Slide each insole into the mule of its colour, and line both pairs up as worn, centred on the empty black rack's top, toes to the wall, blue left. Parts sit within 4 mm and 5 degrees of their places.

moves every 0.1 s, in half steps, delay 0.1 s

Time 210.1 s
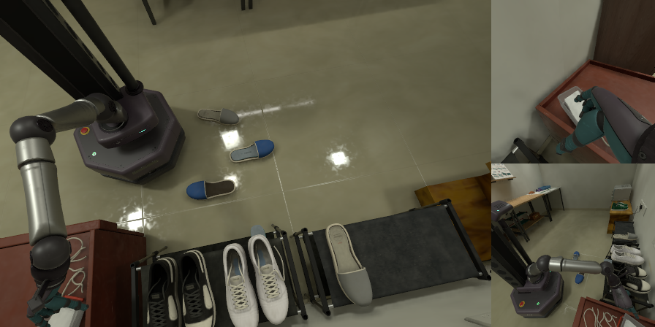C569 R370688207526582448411500455064t515493625i515600625m507543574r490540566l479539560e345643333

B526491503
B513496501
hold
hold
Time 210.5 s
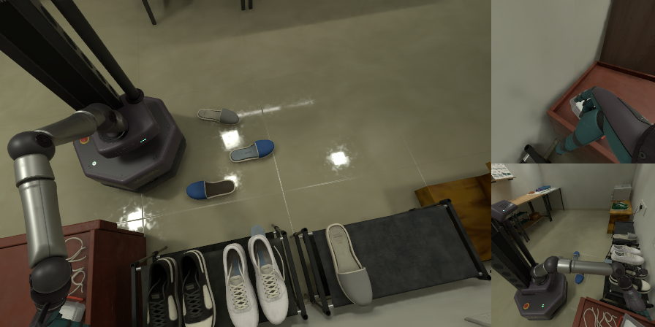C569 R373688198527582449411500455064t515493625i515600625m507543574r490540566l479539560e348643321

hold
hold
hold
hold
R531480506492502490500t500504500i500496500
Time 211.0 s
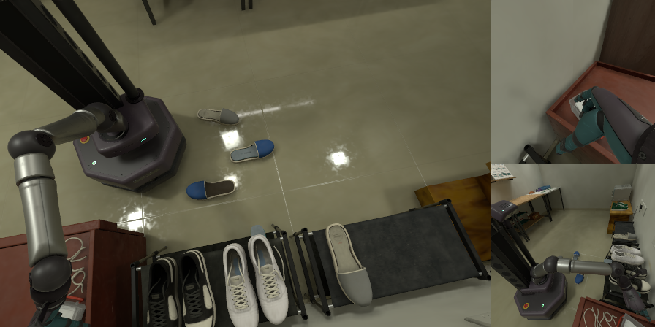C569 R373688198526581448411500455064t515493625i515600625m507543574r490540566l479539560e348643321

R561460511483504483500
R576440516475506483500i500496500
R566434516471508491500t500499500i500501500
R543428510469506504500t500505501i500495501m500500499r500500499l500500499
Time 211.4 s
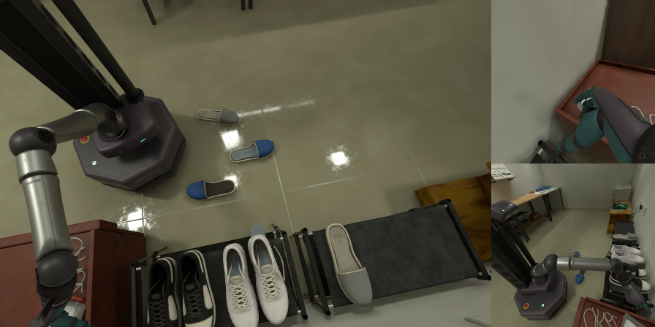C569 R381683199531575442410503456057t515497625i515596626m507543574r490540566l479539560e351641323

R520422502466506518500t500503500i500499500m499500500r499500500
R506416499464504528500t500505501i500495501r500500499
R502414500464504532500t500510501i500490501m500500497r500500497l500500498
R505412505462504532500t500516501i500483501l501500497
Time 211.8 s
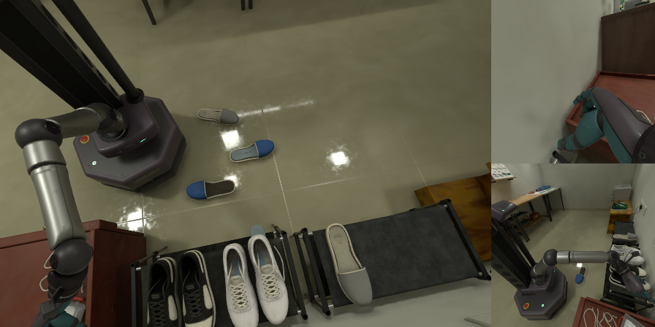C569 R386669199524564427409488460053t515500625i515593626m506543574r490540566l479539559e357638328

R511410506462504530500m501500497r500500497l501501497
R521408508460500527500t500491498i500511498m500500503r500500503l500500502
R531408510460496527500t500494498i500508498r500500502l500500502
R538408515460494527500t500487498i500514498r500500502
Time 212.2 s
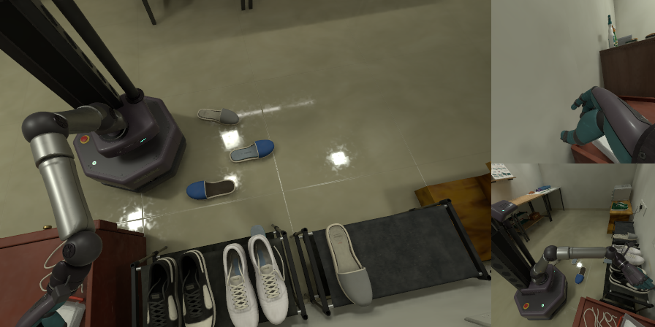C569 R388654200512550414413464467035t515512626i515581627m507543571r490540563l479539557e362636332

R545408519460492527500r500500501l500500501
R553412522461490525500
R558414525461488525500i500501500
R564420528461486525500
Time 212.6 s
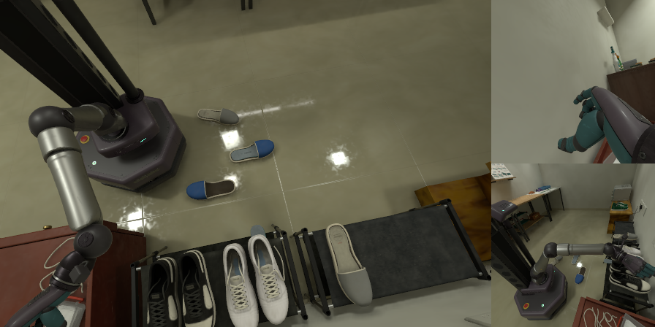C569 R395637202509530405422443474054t515500624i515594625m506543574r490540566l478539559e366635335

R569422533461484525500
R575428536461482525500
R580432541463480526500
R583440544465480524500
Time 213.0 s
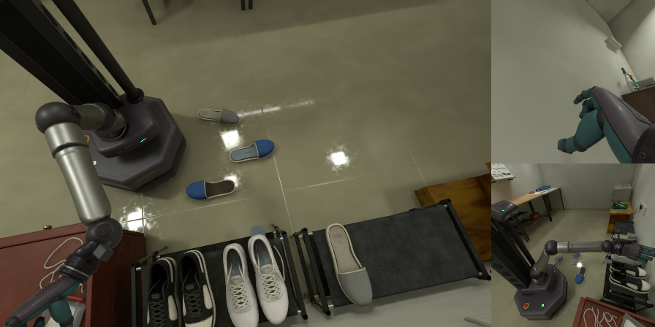C569 R407623207515510402434427483054t515500624i515594625m506543574r490540566l478539559e370634338

R587446549465478524500
R590454551465476524500
R594462554467474526500
R597470559469474527500
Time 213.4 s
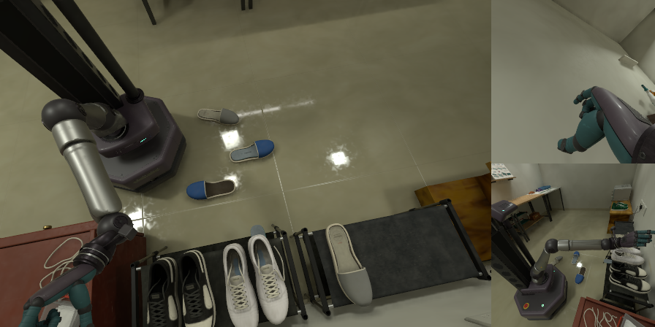C569 R422613215527493404447415492054t515500624i515594625m506543574r490540566l478539559e374634340

R599478561469474527500
R600486563471472527500
R602496566473470527500
R601504568474470528500
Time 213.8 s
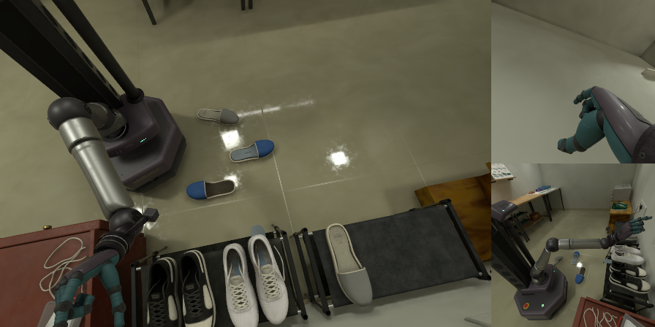C569 R441608226543481412462407501054t515500624i515594625m506543574r490540566l478539559e377635341

R601514568474470530500
R601522570474470530500
R599530571476470530500
R598538575478468531500
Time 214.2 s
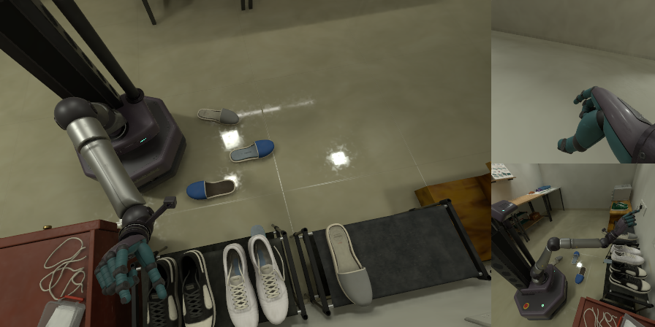C569 R459610238561478424478403510054t515499624i515594625m506543574r490540566l478539559e380636342

R590542572482470529500
R562532550488478522500
R530516526
hold
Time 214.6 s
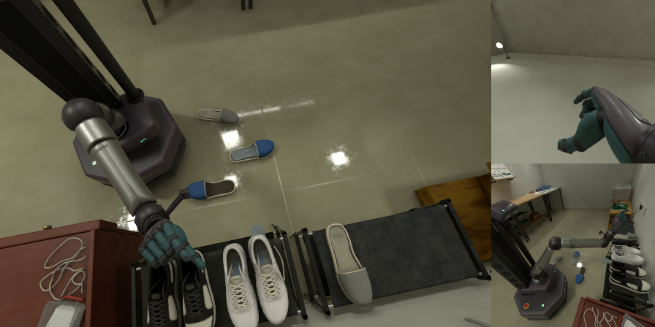C569 R476617250577482438492402519054t515499624i515594625m506543574r490540566l478539559e384638343

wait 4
R496498499
hold
R494498499
R496498501
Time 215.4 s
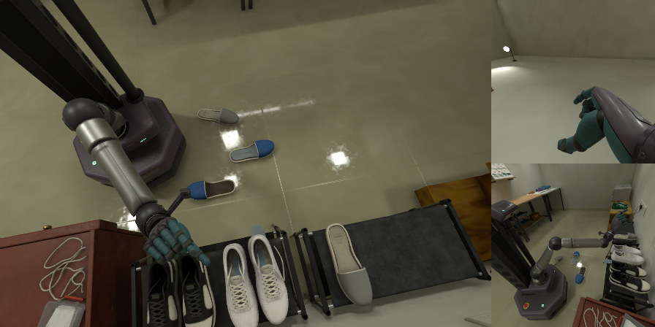C569 R477618251578483440494402519054t515499624i515594625m506543574r490540566l478539559e384638343

hold
hold
hold
R526520525494490511500
R556544549490480521500
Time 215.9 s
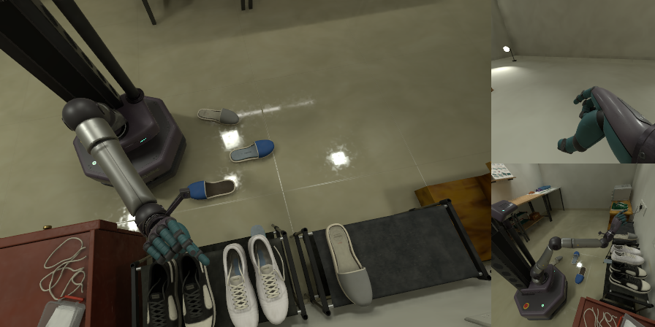C569 R476618251578483440494402519054t515499624i515594625m506543574r490540566l478539559e384638343

R577566567486474530500
R578574571486472532500e531516506
R572580570486472534500
R568586572488472534500
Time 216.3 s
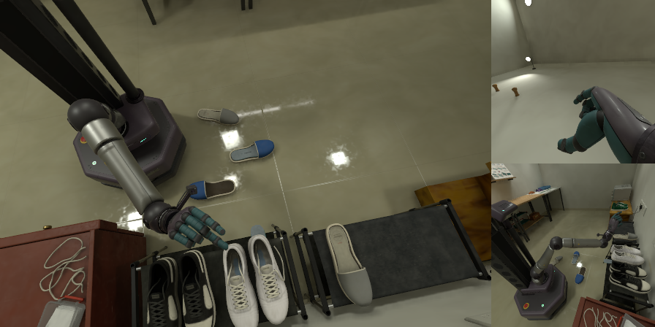C569 R488627261587491451505404526054t515499624i515594625m506543574r490540566l478539559e387639343

R562590571489472535500
R558596570489472535500
R551600566489472535500
R547602566489474537500
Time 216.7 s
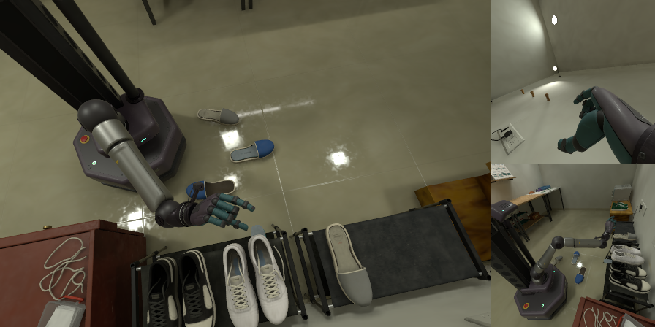C569 R500643273594507466520408535054t515499624i515594625m506543574r490540566l478539559e392642344

R541606563491476537500
R537606564491476537500
R529612560491476537500
R524614559491476537500
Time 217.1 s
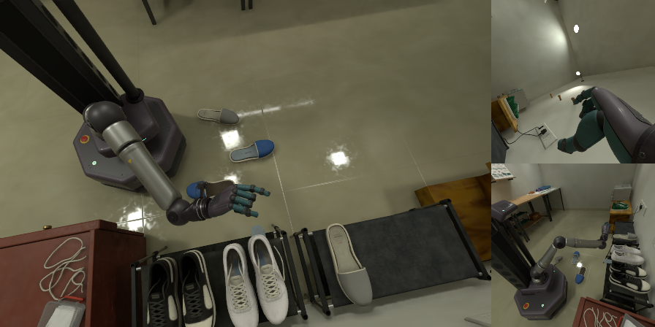C569 R508663285594526479533416544054t515499624i515594625m506543574r490540566l478539559e396645345

R518616558493478537500
R514618556493478537500
R508618554493478539500
R503620549491480539500
